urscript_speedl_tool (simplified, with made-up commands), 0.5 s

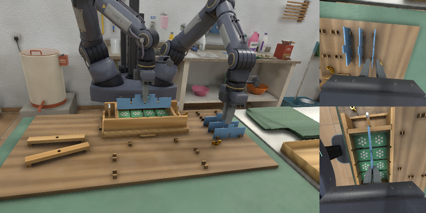R -36 315 722, 0 100 0, 21 0 -98, 3. L 280 350 655, 0 100 0, 21 0 -98, 17. Base. Camera 452, 3 43 90, 100 -7 0

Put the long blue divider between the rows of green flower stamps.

right: speedl(in_tool([0.002, 0.001, 0.024, 0.00, 0.00, 0.00]), a=5)
right: rq_move(255)
left: speedl(in_tool([0.000, 0.000, 0.000, 0.00, 0.00, 0.00]), a=5)
left: rq_move(215)
set_base([0.000, 0.000, 0.000])
